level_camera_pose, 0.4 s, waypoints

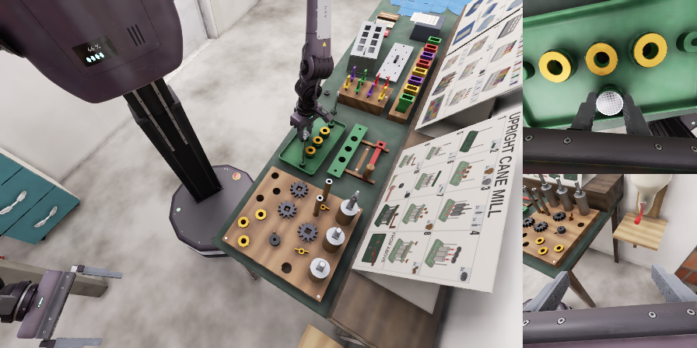R -371 553 26, 82 57 -4, -5 0 -100, 110. L 98 751 613, 1 100 -1, -77 0 -64, 34. Base. Camera 766, -8 86 51, 100 9 0
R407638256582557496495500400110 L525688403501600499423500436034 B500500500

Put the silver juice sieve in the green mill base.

L525688403501600499423500436025
